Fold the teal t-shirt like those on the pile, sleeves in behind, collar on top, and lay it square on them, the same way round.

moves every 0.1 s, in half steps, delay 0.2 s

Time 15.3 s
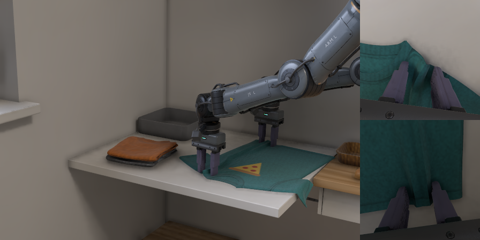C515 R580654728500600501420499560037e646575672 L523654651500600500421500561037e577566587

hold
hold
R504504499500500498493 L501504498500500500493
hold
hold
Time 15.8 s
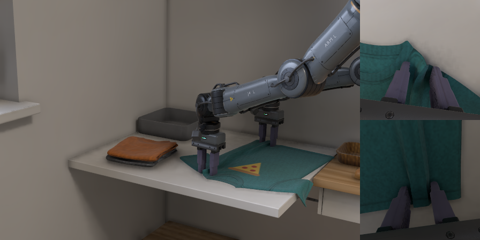C515 R580654728500600500420500560026e646575672 L523654651500600499421500561026e576566587

hold
R503504497500500500495 L503504497500500500495
hold
hold
hold
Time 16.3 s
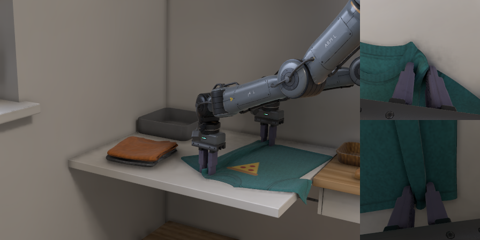C515 R580654728500600500420500560021e646575672 L523654651500600500421500561021e577566587

R503504497500500500494 L501504498500500498494
hold
hold
hold
R502504500500500498495 L503504497500500500495
hold
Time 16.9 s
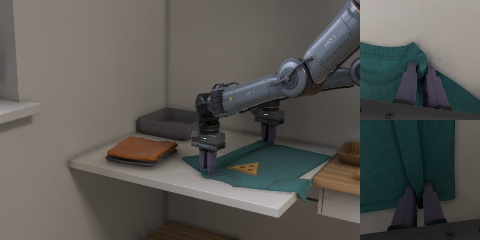C515 R580654728500600501420499560016e646575672 L523654651500600500421501561016e576566587

hold
hold
R501504498500500500495 L501504498500498500495
R501504498500500500495 L501504498500498500495
R503504497
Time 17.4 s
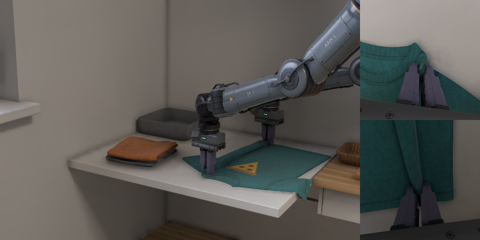C515 R580654728500600500420500560005e646575672 L523654651500600500421500561005e576566587

hold
hold
R503504497500500500490
hold
hold
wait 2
